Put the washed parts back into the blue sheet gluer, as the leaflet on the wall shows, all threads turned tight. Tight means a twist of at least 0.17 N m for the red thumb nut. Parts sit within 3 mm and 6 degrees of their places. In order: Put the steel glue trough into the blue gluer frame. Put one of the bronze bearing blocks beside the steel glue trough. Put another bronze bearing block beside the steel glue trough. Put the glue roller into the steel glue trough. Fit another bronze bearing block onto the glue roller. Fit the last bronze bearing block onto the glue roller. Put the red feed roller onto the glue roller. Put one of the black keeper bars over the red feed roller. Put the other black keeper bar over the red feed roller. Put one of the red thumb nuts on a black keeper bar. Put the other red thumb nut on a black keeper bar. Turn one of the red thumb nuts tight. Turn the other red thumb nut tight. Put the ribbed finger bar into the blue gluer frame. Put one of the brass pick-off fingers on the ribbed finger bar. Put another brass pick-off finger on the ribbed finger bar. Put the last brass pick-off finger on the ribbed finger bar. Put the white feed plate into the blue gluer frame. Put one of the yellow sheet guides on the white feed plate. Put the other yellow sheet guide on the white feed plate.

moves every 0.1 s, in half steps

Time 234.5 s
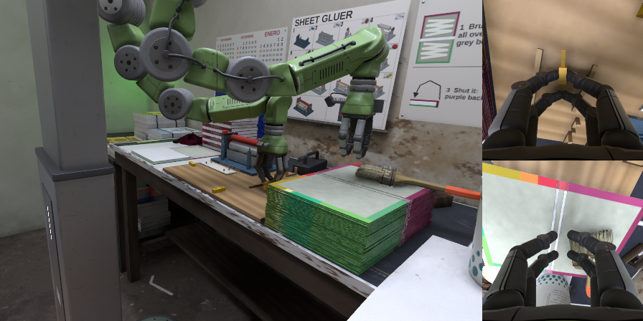C515 R575543432500600500560500580014t518485647i518515647m482515646r482485646e504502416 L528576473500600500417501556007t518511646i518488646m482494644r482505644e452521480

L494446557500504498500
L489432580498504498500
L488424592498506498500
L487422596498506498500
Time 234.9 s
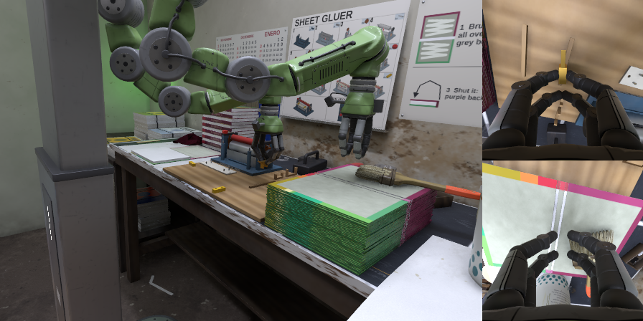C515 R575542432500600500560500580014t518485647i518515647m482515646r482485646e504502416 L525562490503600498420504559007t518511646i518488646m482494644r482505644e450520486

L487422598498506498500
L489422598498506498500
L489426598498508498500
L486444604496508498500
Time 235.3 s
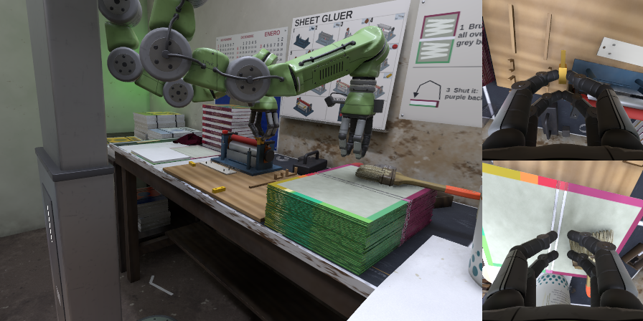C515 R575542432500600500560500580014t518485647i518515647m482515646r482485646e504502416 L522546509505600495423507563007t518511646i518488646m482494644r482505644e450513493

L482466613496508498500
L483486621498508498500
L484500625498508496500
L484508625496508496500
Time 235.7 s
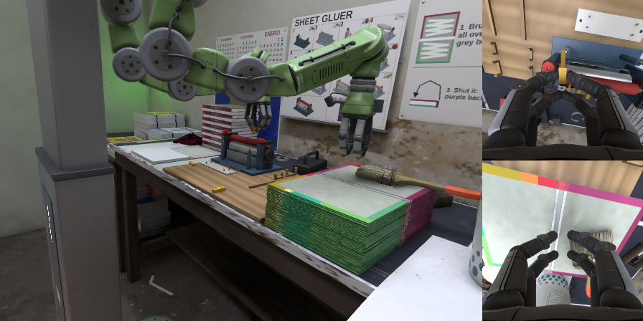C515 R575542432500600500560500580014t518485647i518515647m482515646r482485646e504502416 L518544534507599492427511567007t518511646i518488646m482494644r482505644e450508504

L482512625496508496500
L482512623498508496500
L482514623498508496500
L485524614498508496500
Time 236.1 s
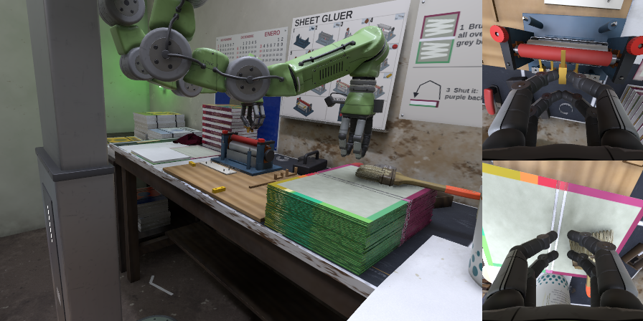C515 R575542432500600500560500580014t518485647i518515647m482515646r482485646e504502416 L514546559509599488431515571007t518511646i518488646m482494644r482505644e451505517

L487536602498508496500
L492550569
L496560537
L501558510
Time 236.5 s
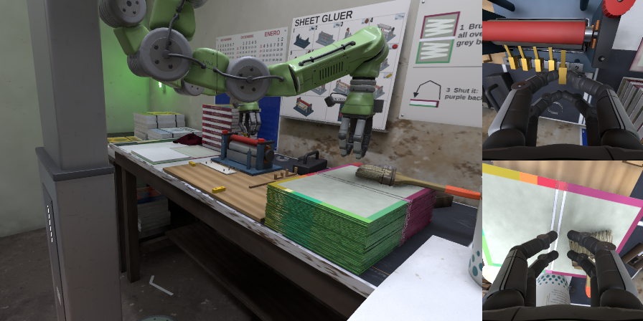C515 R575543433500600499560500580014t518485647i518515647m482515646r482485646e504502416 L511557572510598486434517573007t518511646i518488646m482494644r482505644e452504527

L504544500
L504524496
hold
hold
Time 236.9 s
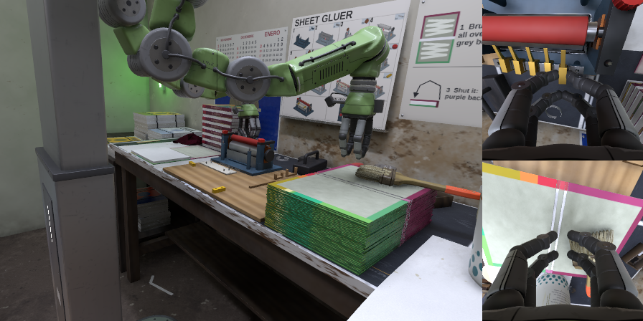C515 R575543432500600500560500580014t518485647i518515647m482515646r482485646e504502416 L512561572510599487434517573007t518511646i518488646m482494644r482505644e452507526

hold
hold
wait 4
L504508500498502500500
L504516500496504500500
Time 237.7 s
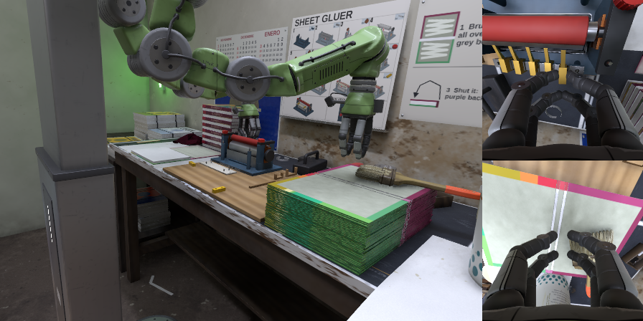C515 R575543432500600500560500580014t518485647i518515647m482515646r482485646e504502416 L512561572510599486434517573007t518511646i518488646m482494644r482505644e452507526

L502522500
L502520500
L502516500
L500510502
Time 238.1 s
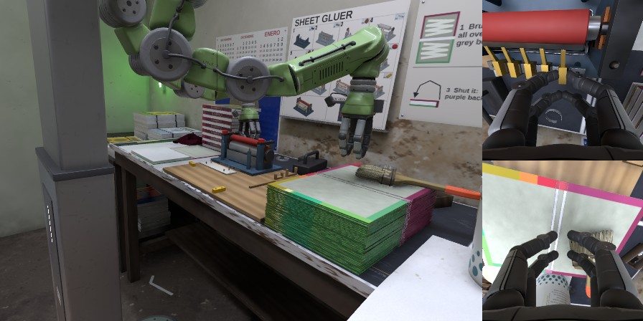C515 R575543433500600499560500580014t518485647i518515647m482515646r482485646e504502416 L512565572510598485435518574007t518511646i518488646m482494644r482505644e452507527

hold
L502502500
Le496482498
Le496482498
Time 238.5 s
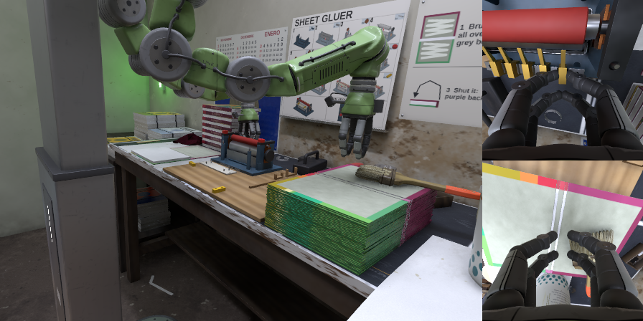C515 R575543432500600499560500580014t518485647i518515647m482515646r482485646e504502416 L512566572510598485435518574007t518511646i518488646m482494644r482505644e452506527

hold
hold
Lt500490496i500515493m500510495r500490495
Lt500497499i500505498m500504499r500496499
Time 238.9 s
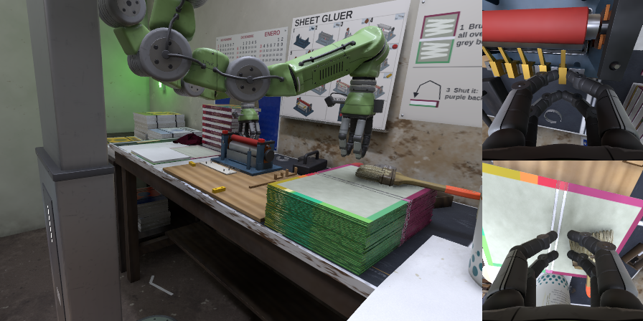C515 R575543432500600499560500580014t518485647i518515647m482515646r482485646e504502416 L512566572510598485435518574007t518511646i518488646m482494644r482505644e452505527

Lt500501500i500499500m500499500r500501500
Lt500501500m500499500r500501500
Lt500502500i500498500m500498500r500502500
hold
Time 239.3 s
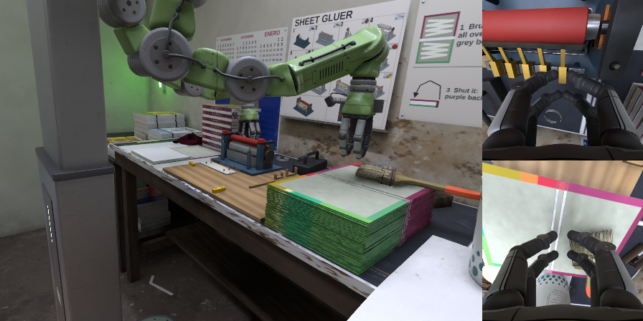C515 R575543432500600499560500580014t518485647i518515647m482515646r482485646e504502416 L512566572510598485435518574011t518513646i518486647m482492644r482507644e452505527

hold
hold
hold
hold
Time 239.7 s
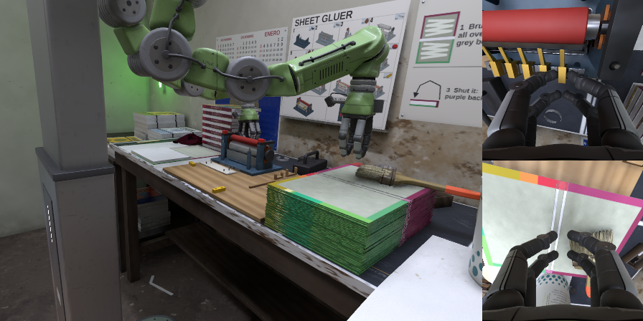C515 R575543432500600499560500580014t518485647i518515647m482515646r482485646e504502416 L512566572510598485435518574013t518514646i518485647m482491644r482508645e452505527

hold
L502500500
L502498500
hold
hold
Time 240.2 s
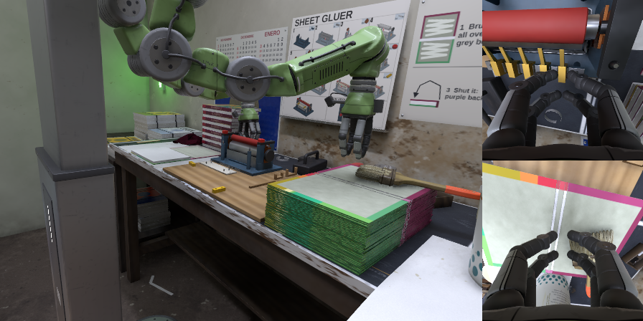C515 R575543432500600499560500580014t518485647i518515647m482515646r482485646e504502416 L512565572510598485435518574013t518514646i518485647m482491644r482508645e452505527

hold
L502478498t500504500i500496500m500494500r500507500
L502452500t500511500i500490500m500486501r500515501
L504428500t500513500i500488500m500483502r500518502
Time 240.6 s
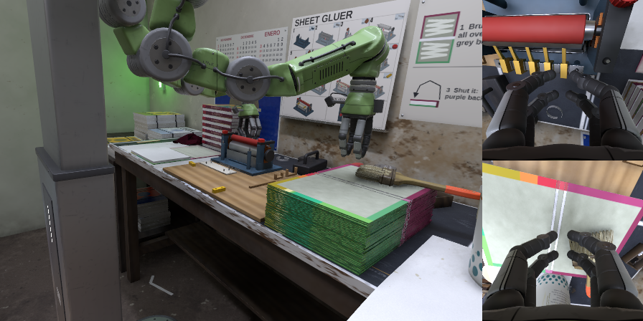C515 R575543433500600499560500580014t518485647i518515647m482515646r482485646e504502416 L512559572510598485435518574025t518520646i518480647m482483645r482516645e452504527

L502420498500498500500m500486502r500514502
L492430485502486500500t500505500r500508501
L480452468502470504500r500504500
L459474440503440508500i500499500r500502500
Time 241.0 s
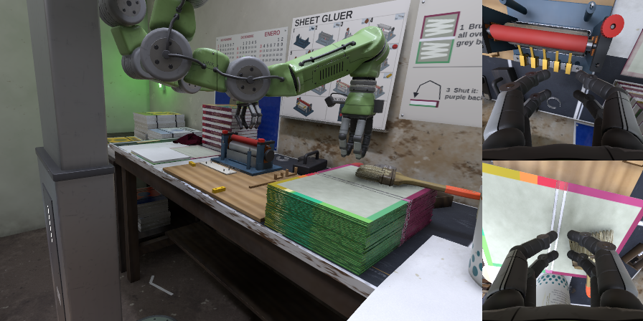C515 R575543433500600499560500580014t518485647i518515647m482515646r482485646e504502416 L509546568511599488424516564039t518528646i518473647m482473646r482527646e450502524

L442486416505414509500i500499500m500499500
L430498399505400511500
L430508399503398512500
L435526407499402512500
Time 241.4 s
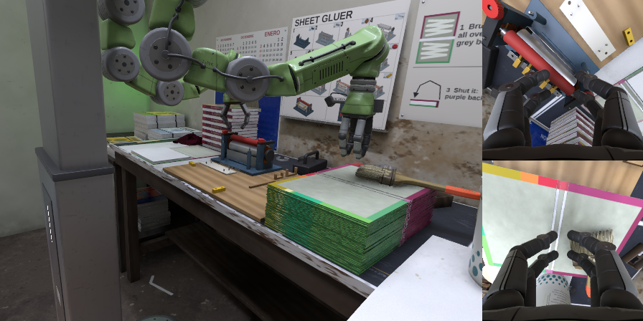C515 R575542432500600500560500580014t518485647i518515647m482515646r482485646e504502416 L495546549510600500400510501040t518528646i518472647m482472646r482528646e437513507

L440546416497410512500
L452572433497426512500
L462594446497440510500
L466608451495448509500
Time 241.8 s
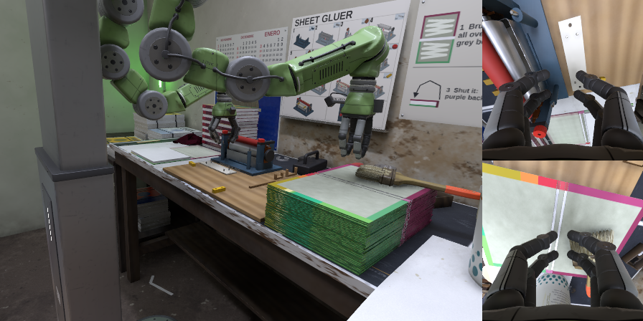C515 R575543432500600499560500580014t518485647i518515647m482515646r482485646e504502416 L485561536503600501412503453040t518528646i518472647m482472646r482528646e426524496

L471604455497452506500
L480584468498466504500
L490560481498482502500
L497532492498494500500
